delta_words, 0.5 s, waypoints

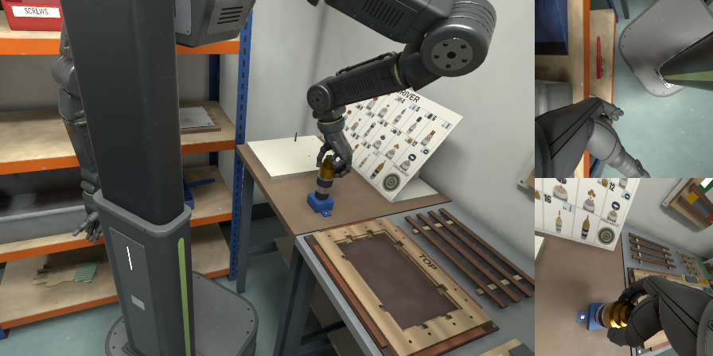R 202 447 750, -28 96 9, 91 29 -28, 38, tips 13 14 104, 20 65 105, 5 65 105, -9 36 47, -18 35 43. L -480 750 744, -36 58 -73, -12 -81 -58, 81, tips 13 10 103, 18 -89 104, 3 -90 105, -11 -90 102, -24 -88 86. Base. Camera 1375, 5 55 83, 100 -9 0

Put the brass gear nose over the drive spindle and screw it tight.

R left 1 up 1 cw 7 open 7t500496500i500504500m500504500r500500500l500500500 L right 0t500500500i500500500m500500500l500500500 B500500500
